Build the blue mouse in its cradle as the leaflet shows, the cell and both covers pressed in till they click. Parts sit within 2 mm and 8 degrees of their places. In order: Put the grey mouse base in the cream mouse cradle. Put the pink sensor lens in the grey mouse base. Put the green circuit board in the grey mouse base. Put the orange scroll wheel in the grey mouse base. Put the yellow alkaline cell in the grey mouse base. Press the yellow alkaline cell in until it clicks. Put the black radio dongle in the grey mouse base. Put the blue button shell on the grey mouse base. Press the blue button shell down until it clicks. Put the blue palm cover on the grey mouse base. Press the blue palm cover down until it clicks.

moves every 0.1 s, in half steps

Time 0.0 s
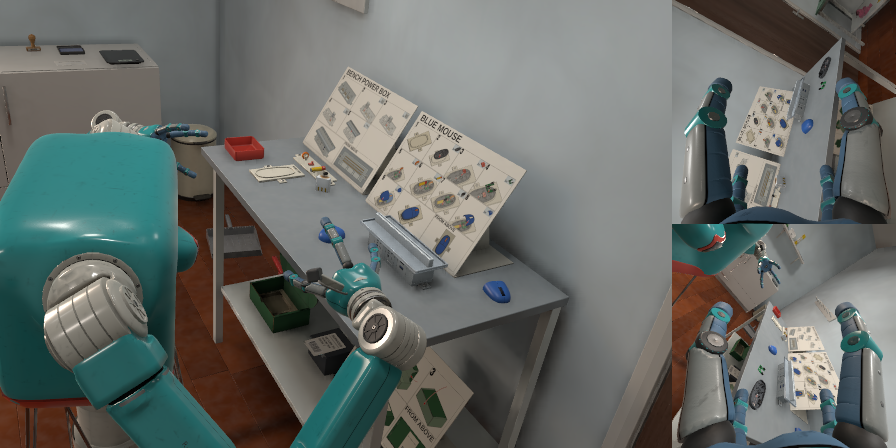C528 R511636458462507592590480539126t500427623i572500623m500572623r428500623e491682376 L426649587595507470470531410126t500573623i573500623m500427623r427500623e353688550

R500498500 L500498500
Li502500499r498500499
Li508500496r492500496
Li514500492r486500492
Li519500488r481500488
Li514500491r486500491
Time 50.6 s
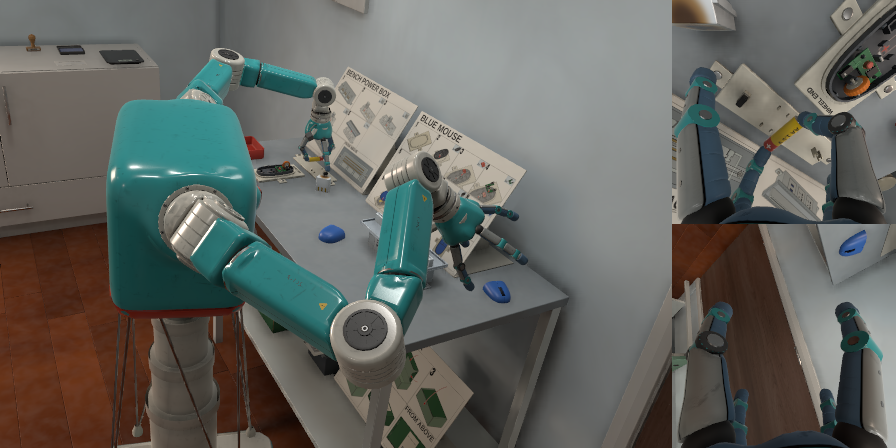C528 R580636478575564514549430552126t500427623i572500623m500572623r428500623e523634408 L501688689496600507410500455045t500528623i584500617m500470623r415500617e432620670

L423474470i494500503r504500502
L407484466500498500500
L402492463i495500502r504500502
L404498463r504500502
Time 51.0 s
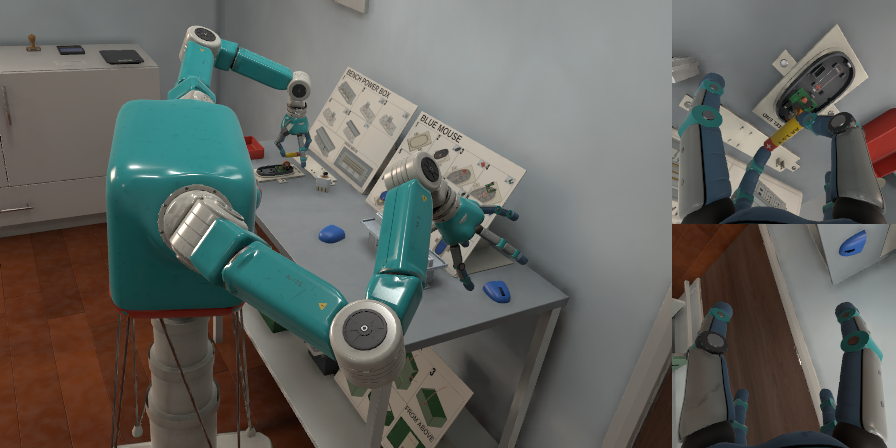C528 R580636478575564514549430552126t500427623i572500623m500572623r428500623e523634408 L482685682496600508411500454045t500528623i578500620m500470623r419500619e416606666

L417504469
L436510476r504500502
L458516485
L483522496
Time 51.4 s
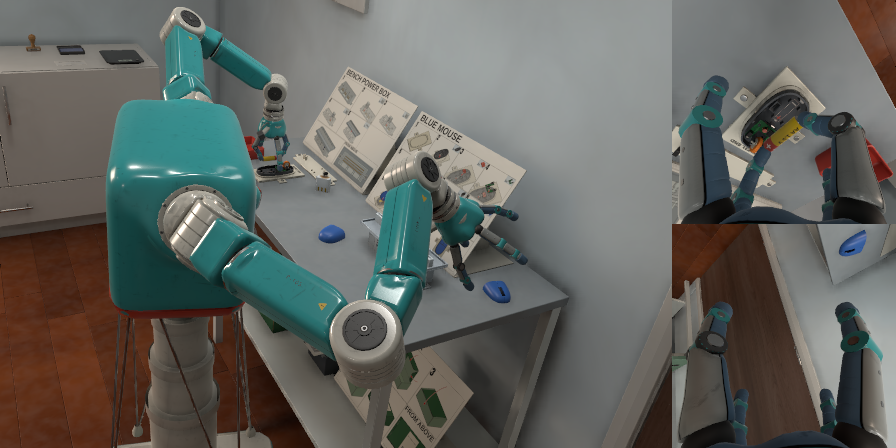C528 R580636478575564514549430552126t500427623i572500623m500572623r428500623e523634408 L467687676496600507411500454045t500528623i576500621m500470623r423500621e407596661

L494518500
L498508500
L500500500
hold
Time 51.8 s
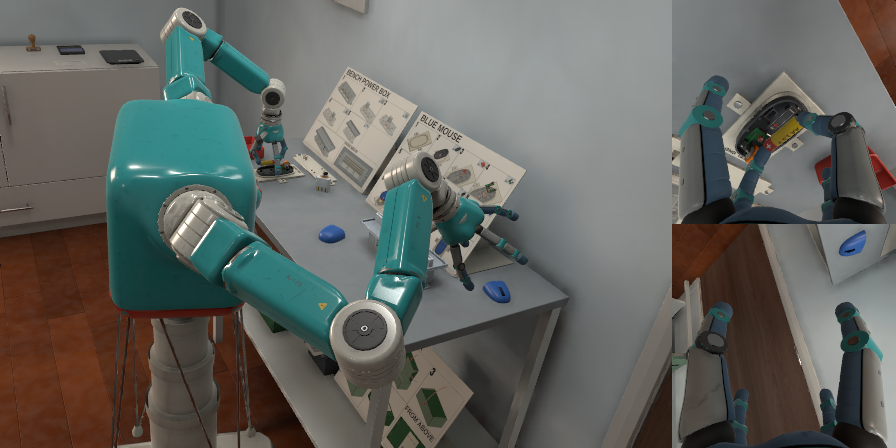C528 R580636478575564514549430552126t500427623i572500623m500572623r428500623e523634408 L467690676496600507411500454045t500528623i576500621m500470623r424500622e408596661

hold
hold
hold
hold
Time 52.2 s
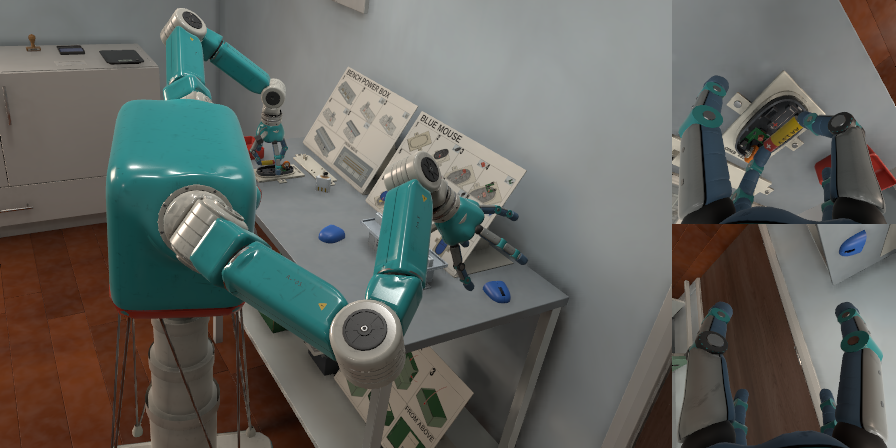C528 R580636478575564514549430552126t500427623i572500623m500572623r428500623e523634408 L467690677496600507411500454045t500528623i576500621m500470623r424500622e408597661

L498508501
L497520503
L497520503
L498514501t500495499m500508498r501500500
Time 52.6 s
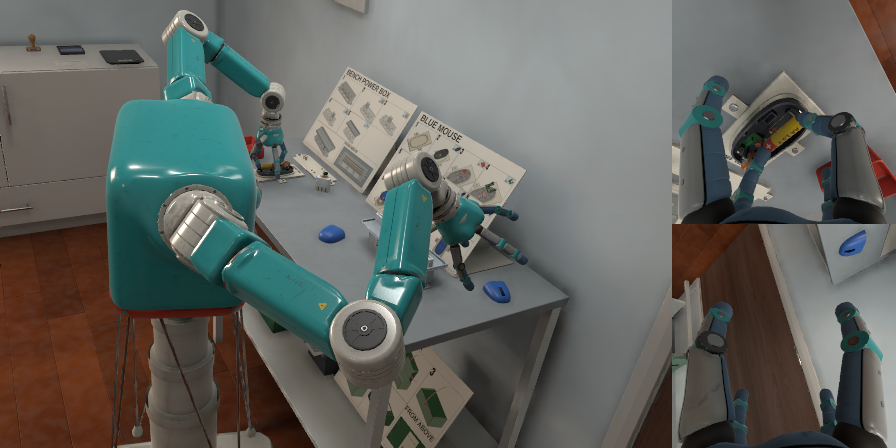C528 R580636478575564514549430552126t500427623i572500623m500572623r428500623e523634408 L467694677496600507411500454045t500528623i576500621m500470623r424500622e409598662

L498506500t500498500m500503500
Lt500501500m500499500r499500500
Lt500502500m500498500r499500500
Lt500503500m500497500
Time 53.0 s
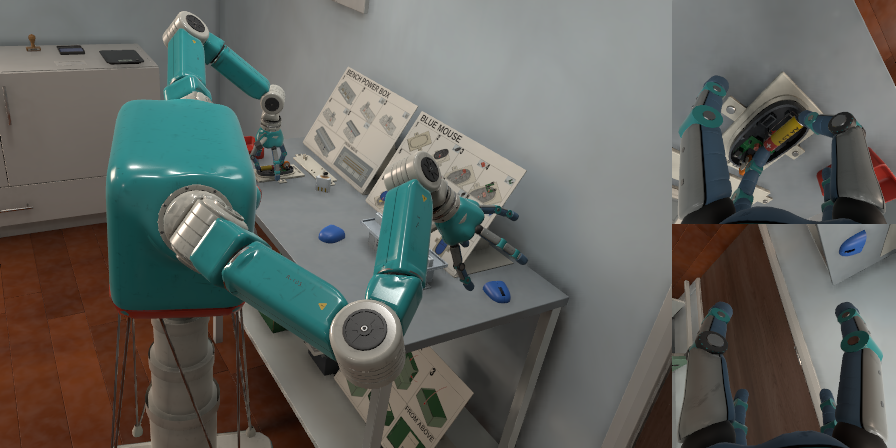C528 R580636478575564514549430552126t500427623i572500623m500572623r428500623e523634408 L466695677496600507411500454048t500530623i576500621m500468623r423500622e409599663

hold
Lt500502500i504500498m500499500r497500498
Li512500494r489500494
Lt500501500i513500493r488500493
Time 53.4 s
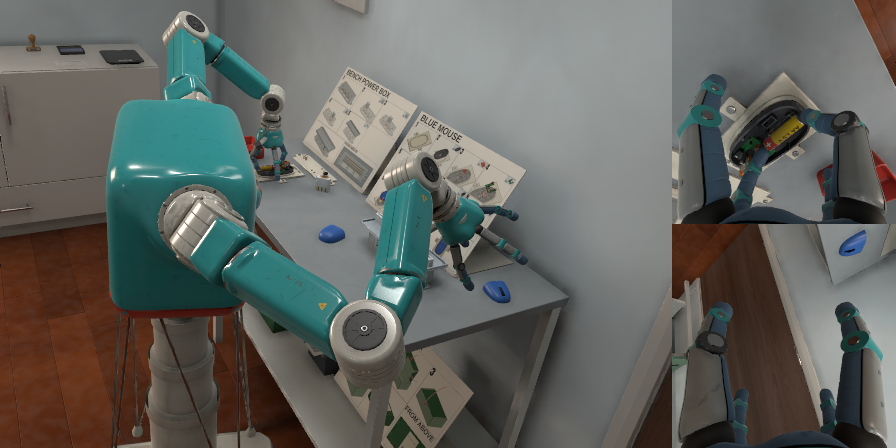C528 R580636478575564514549430552126t500427623i572500623m500572623r428500623e523634408 L466695677496600507411500454053t500533623i580500620m500466623r420500620e409599662

Lt500501500i514500491r489500493
Li510500493r492500494
Li507500494r493500494
Lr494500495
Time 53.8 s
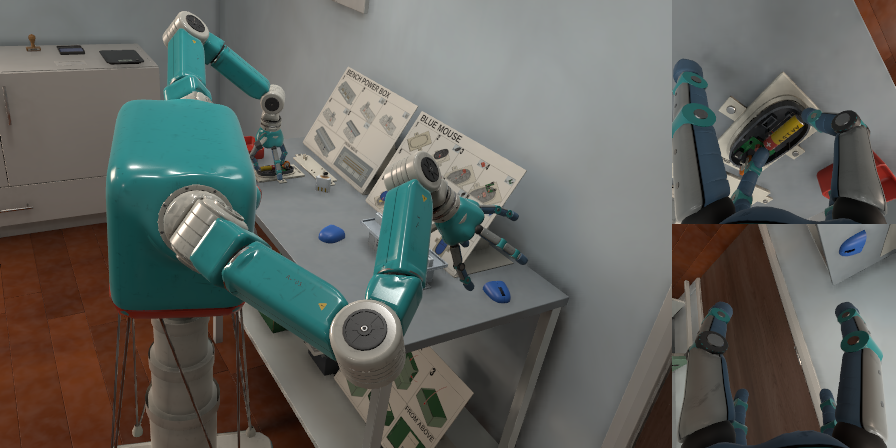C528 R580636478575564514549430552126t500427623i572500623m500572623r428500623e523634408 L466695677496600507411500454054t500533623i595500610m500466623r408500612e409599662

Li501500498
L498486500i502500498
L500476500t500495500i504500497m500504500r499500499
L503476503498496500500t500488500m500512500
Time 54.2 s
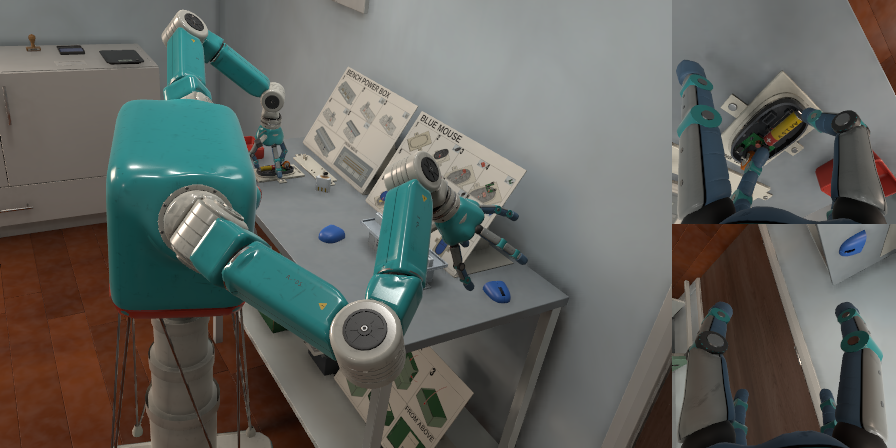C528 R580636478575564514549430552126t500427623i572500623m500572623r428500623e523634408 L467692677496600507411500454052t500533623i593500612m500467623r404500609e409597662

L507484506494492500500t500491498i503500498m500512497r501500501
L506494508491490502500t500497500i502500498m500502500r499500499
L509498506491492502500t500498500m500503500
L509500506493492502500t500486495i499500501m500518493r502500502
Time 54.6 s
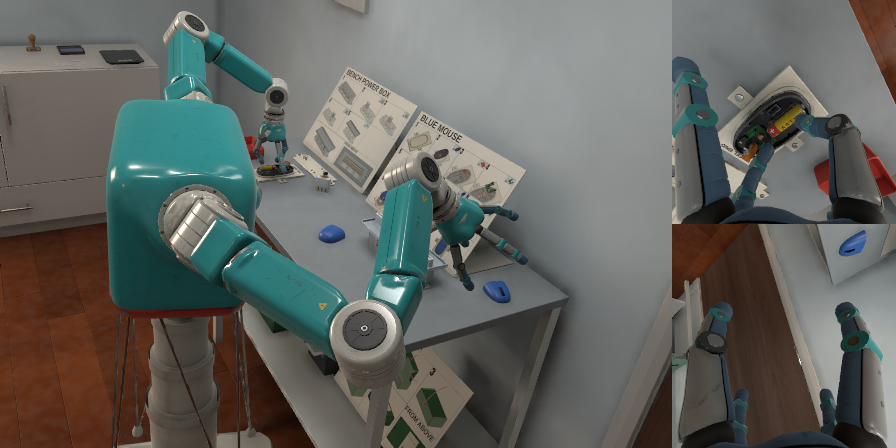C528 R580636478575564514549430552126t500427623i572500623m500572623r428500623e523634408 L468691678495600501414496449036t500524623i595500610m500475623r404500609e410599663

L509502506493492502500t500497500i501500499m500502500r499500500
L508502508494492500500t500493497i501500499m500510496r501500501
L508502508493492502500t500506503i502500498m500493504r499500499
L506504508491490502500t500504502m500495503
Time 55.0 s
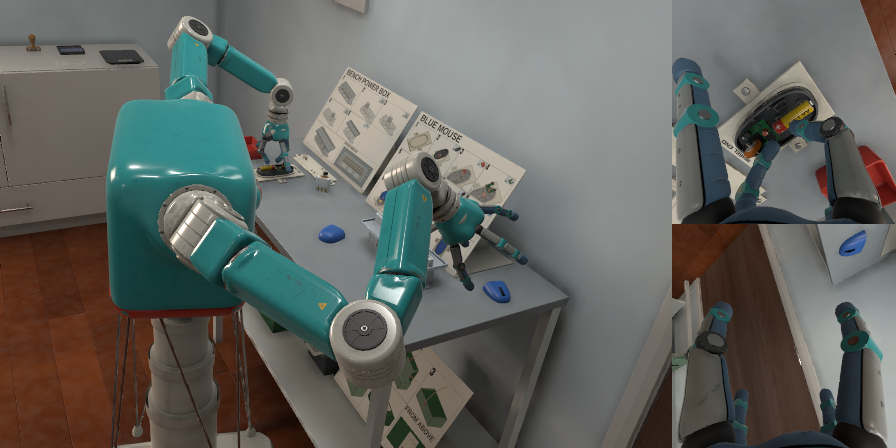C528 R580636478575564514549430552126t500427623i572500623m500572623r428500623e523634408 L470692680493600495418491444019t500517621i594500610m500484620r405500610e412602665

L507506506493492502500i503500497
L503506503496496501500
L500506500
L498508501
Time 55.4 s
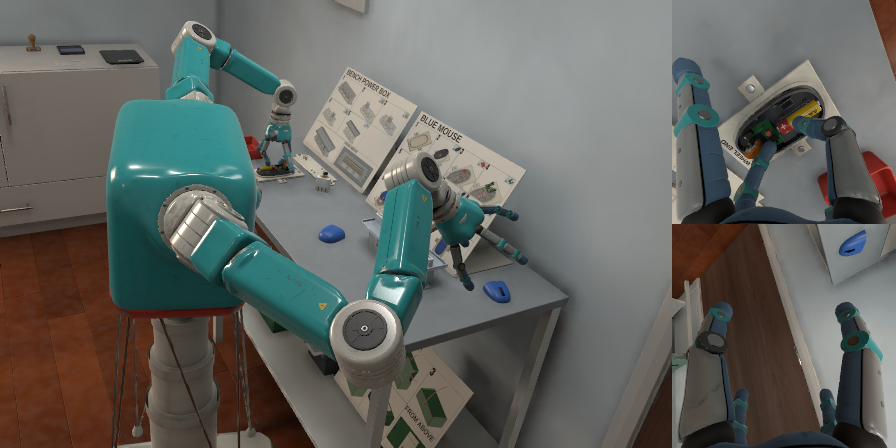C528 R580636478575564514549430552126t500427623i572500623m500572623r428500623e523634408 L471693681492599491420489441028t500521623i594500610m500479623r405500610e414605666

L498510501
L498512501t500501500
L500514500m500499500
L500514500
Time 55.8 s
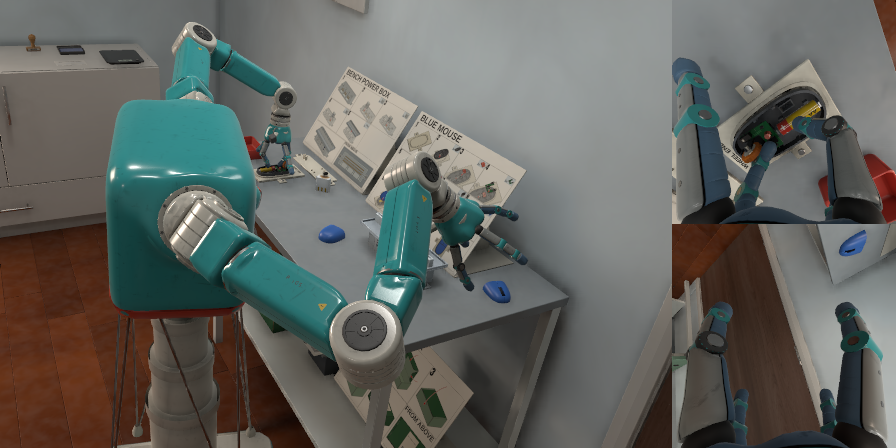C528 R580636478575564514549430552126t500427623i572500623m500572623r428500623e523634408 L471695681492599491420488441028t500521622i594500610m500480623r405500610e414606666

L500514500t500501501
L498514500m500497501
L498514500500500500500
Lm500496502
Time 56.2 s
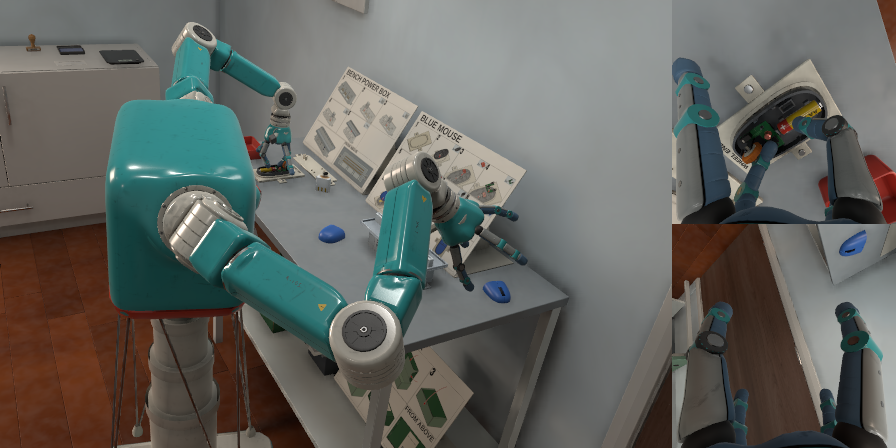C528 R580636477575564514549430552126t500427623i572500623m500572623r428500623e523634408 L471695681492599491420489441027t500521622i594500610m500481622r405500610e414606666

Lt500502502m500495502
L500510500t500505502m500492502
L500494500m500491502
L502474500t500506502m500490502
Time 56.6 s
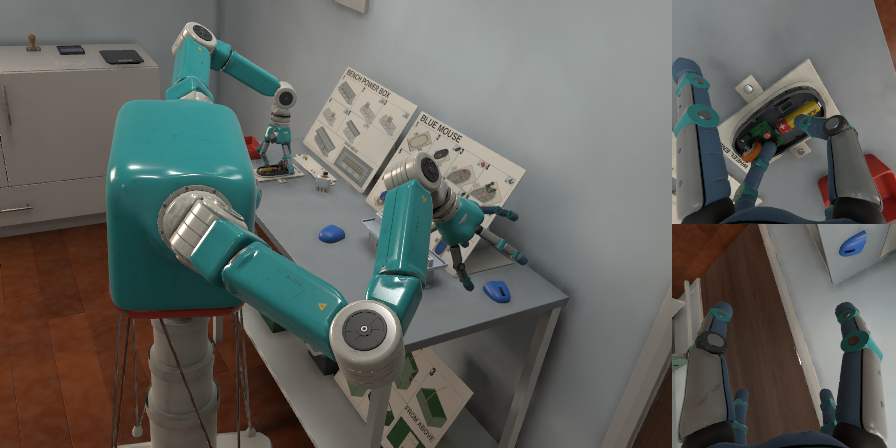C528 R580636478575564514549430552126t500427623i572500623m500572623r428500623e523635408 L471694681492599491420488441034t500525624i594500610m500477623r405500610e414606666

L519462499500502498500t500503500
L538462497502504499500t500494499i502500498m500503500r499500499
L569474497503508497500m500506499
L596486497504512493500t500494499m500507499
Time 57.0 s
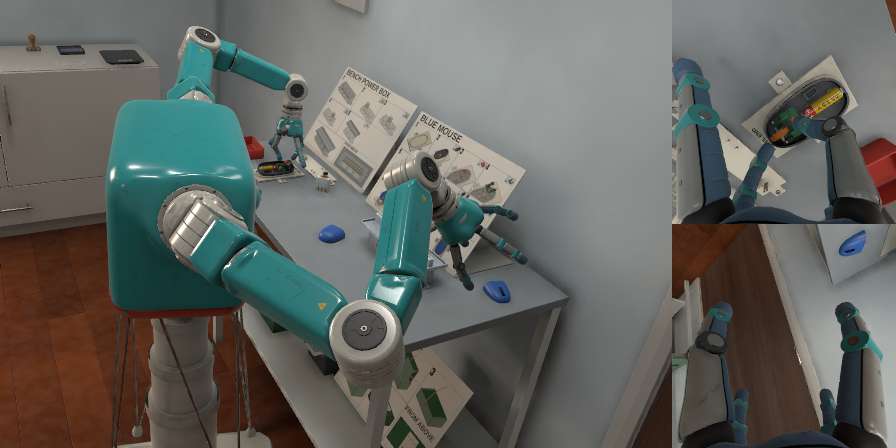C528 R580636478575564514549430552126t500427623i572500623m500572623r428500623e523634408 L483687680494600493417491445031t500521623i594500611m500476624r405500610e417608667

L610494497504514491500t500498499m500503499e572552518
L613498495506516491500t500491496i501500499m500513494r500500499
L600504496506514493500t500499500i502500498m500503500r498500498
L579510497503510495500t500494498i502500499m500511496r499500499
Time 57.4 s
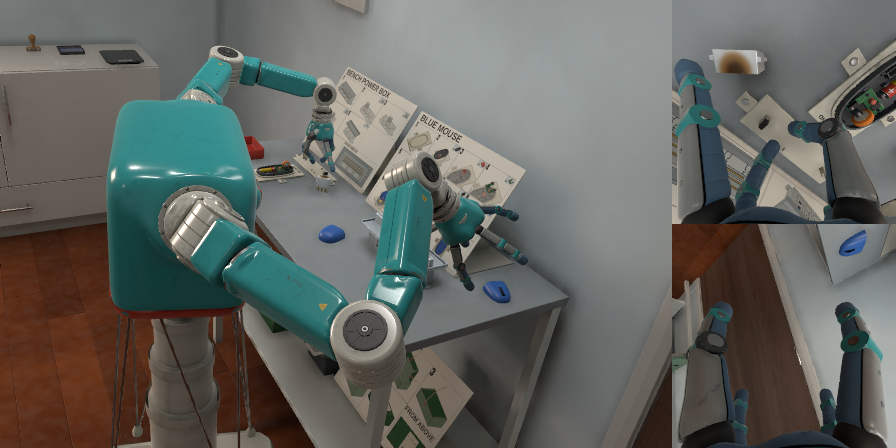C528 R580636478575564514549430552126t500427623i572500623m500572623r428500623e523635408 L506688679499600497411498454018t500516622i593500611m500484621r407500611e433619670

L548516498t500487493i499500500m500520489r501500500
L521520499t500503502i503500497m500497502r497500497
L506512500r497500497
Lr494500494
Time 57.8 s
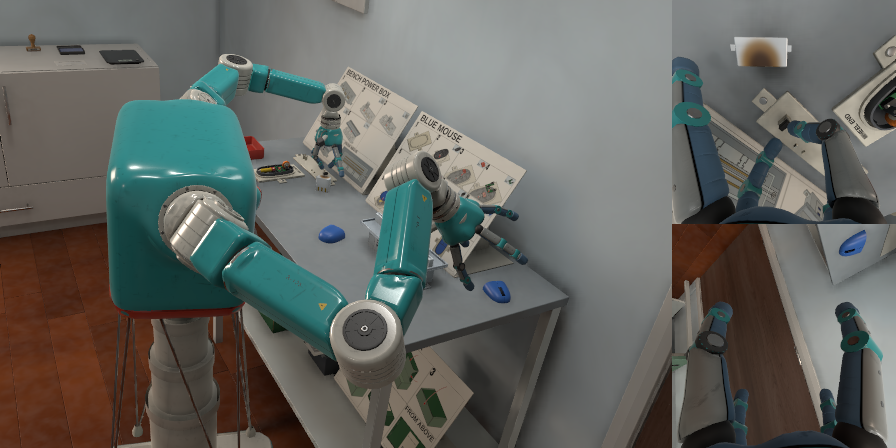C528 R580636478575564514549430552126t500427623i572500623m500572623r428500623e524635408 L511691679500600498411499454017t500516623i595500609m500486622r408500612e440624670

Lt500504501
hold
Lr497500497
Lr497500497
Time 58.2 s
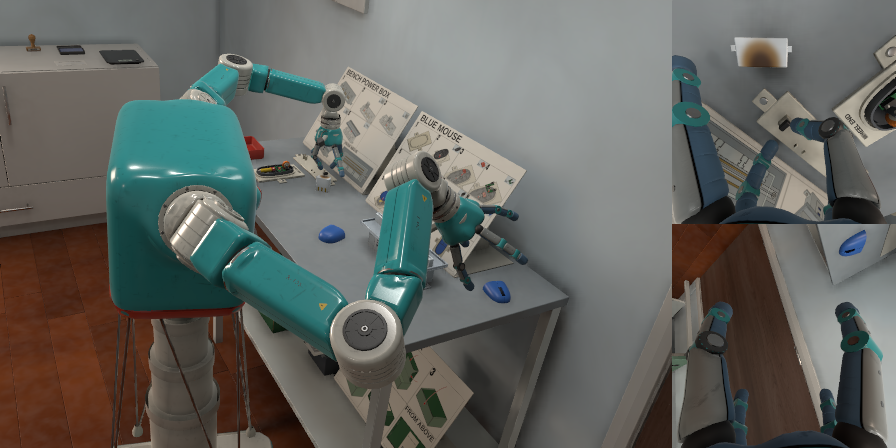C528 R580636478575564514549430552126t500427623i572500623m500572623r428500623e524635408 L511691679500600498411499454023t500518623i596500608m500482623r407500611e440624670

L498498500
hold
L498504500500500498500
L498516501501502496500
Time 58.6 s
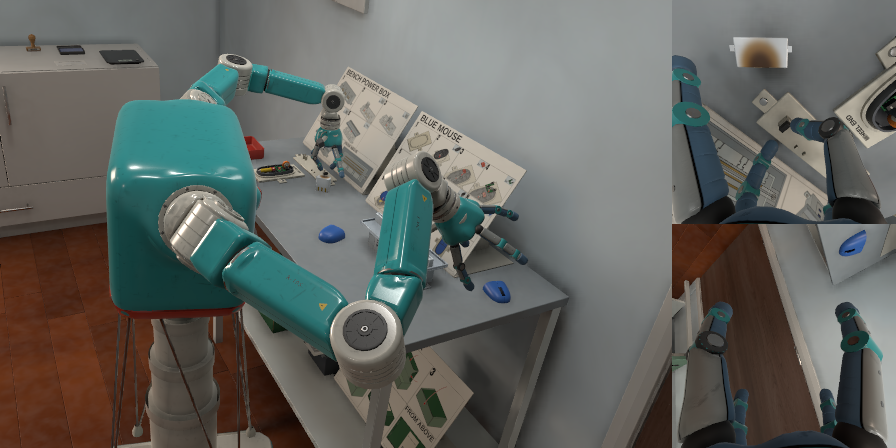C528 R580636478575564514549430552126t500427623i572500623m500572623r428500623e524635408 L511692679501600498411500455023t500518623i596500608m500482623r407500612e439624670

L498524501t500496500m500505500
L500522500
L500514500t500496500m500505500
Lt500496500m500505500
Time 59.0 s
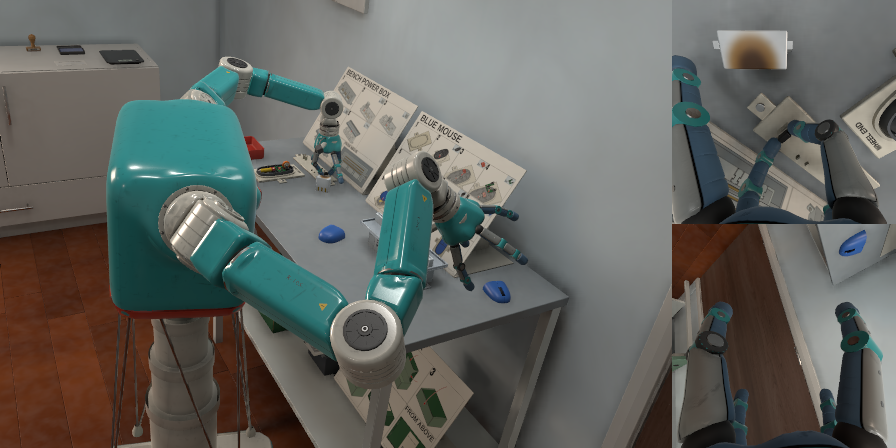C528 R580636478575564514549430552126t500427623i572500623m500572623r428500623e524635408 L511697679502600498411501455014t500514623i596500608m500486623r407500612e439626670

Lt500496500
Lt500497499i499500501m500505498r497500498
Lt500497498i496500504m500507496r499500500
Lt500495498i495500504m500509496r502500501
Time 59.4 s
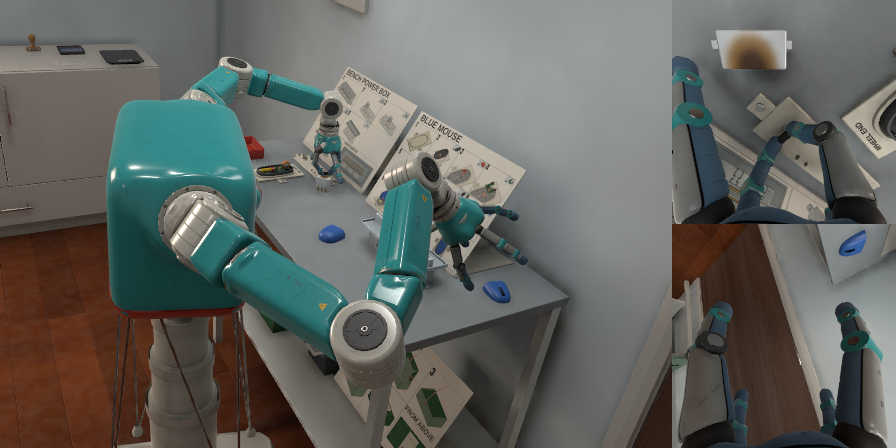C528 R580636478575564514549430552126t500427623i572500623m500572623r428500623e523635408 L511697679502600498411501455011t500513623i595500610m500489623r406500611e439626670

Lt500494498i495500504m500508497r504500503
Li495500504m500507497
Li495500504r501500500
Li494500504
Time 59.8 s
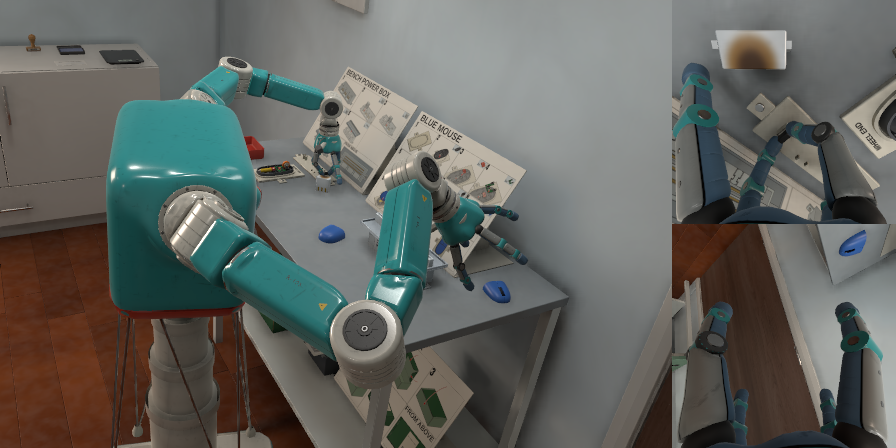C528 R580636478575564514549430552126t500427623i572500623m500572623r428500623e524635408 L511697679502600498411501455010t500512624i589500615m500489624r414500617e439626670

Lt500495497i497500502
hold
Li498500501
hold
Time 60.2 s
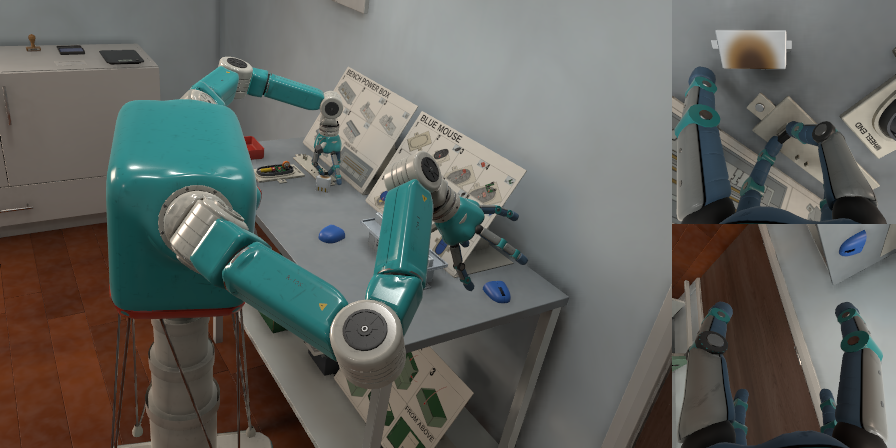C528 R580636478575564514549430552126t500427623i572500623m500572623r428500623e524635408 L511697679502600498411501455010t500512623i585500617m500489624r415500617e439626670

hold
Li498500501
hold
hold
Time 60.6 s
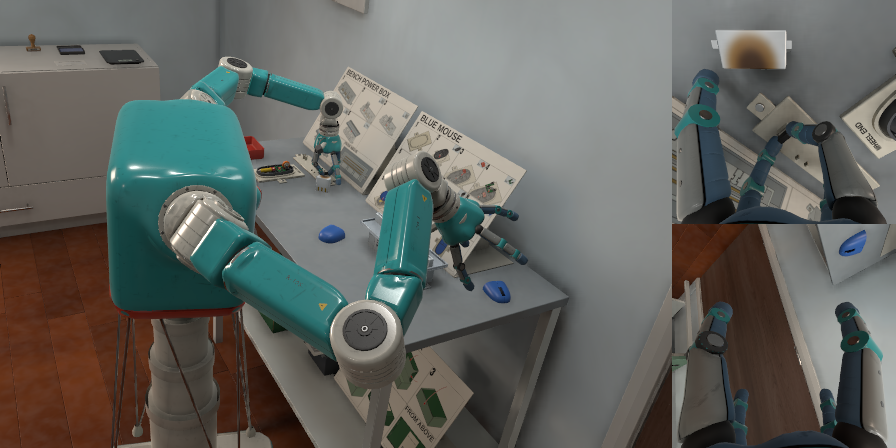C528 R580636478575564514549430552126t500427623i572500623m500572623r428500623e524635408 L511697679502600498411501455010t500512623i583500618m500489624r415500617e439626670

hold
hold
hold
hold
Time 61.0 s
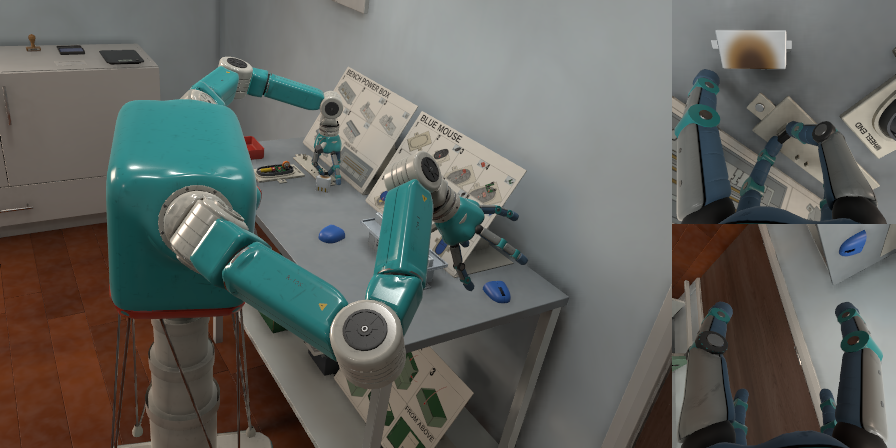C528 R580636478575564514549430552126t500427623i572500623m500572623r428500623e524635408 L511697679502600498411501455010t500512623i583500618m500489624r415500617e439626670

hold
hold
hold
L498482500
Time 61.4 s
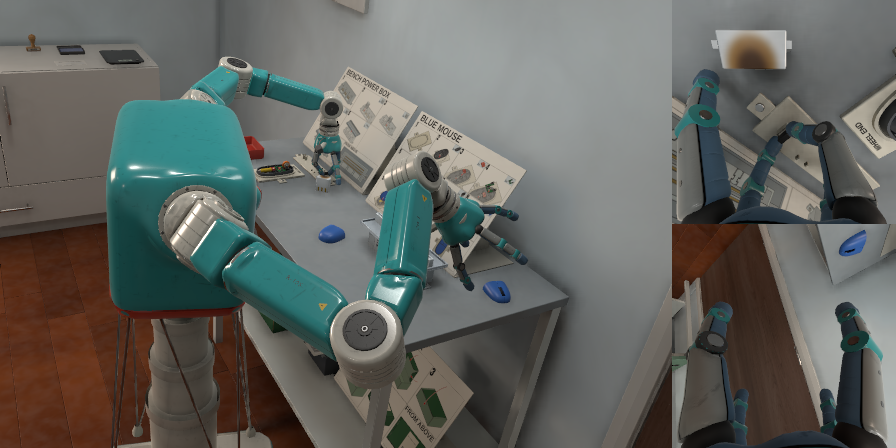C528 R580636478575564514549430552126t500427623i572500623m500572623r428500623e524635408 L511697679502600498411500455010t500512623i583500618m500489624r415500617e439626670

L496464499
L488448497
L475440494
L452442492
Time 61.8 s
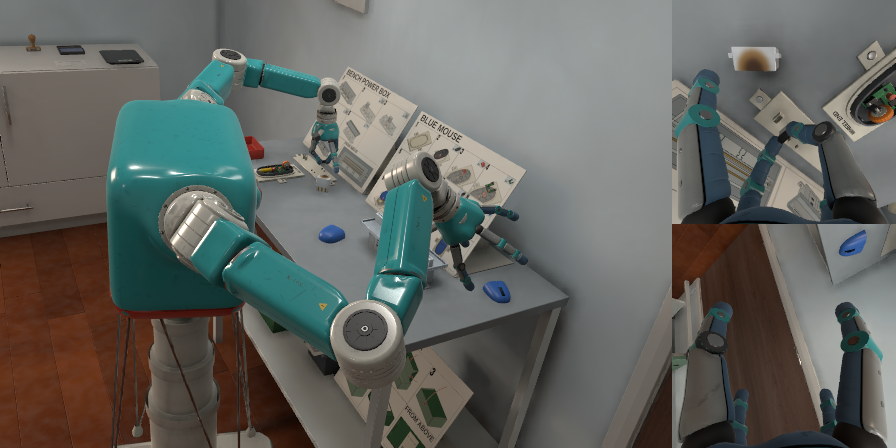C528 R580636478575564514549430552126t500427623i572500623m500572623r428500623e523635408 L507686679502600498411501455010t500512623i583500618m500489624r415500617e436621670

L431454489
L411470484
L397484482
L391496481500500500500
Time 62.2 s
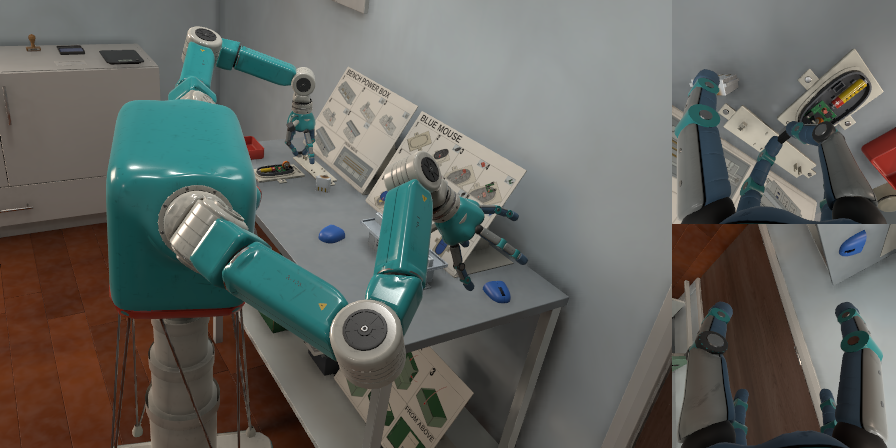C528 R580636478575564514549430552126t500427623i572500623m500572623r428500623e524635408 L487681676502600498411501455010t500512623i583500618m500489624r415500617e419608667

L393508481
L411520486
L436530490
L466534496
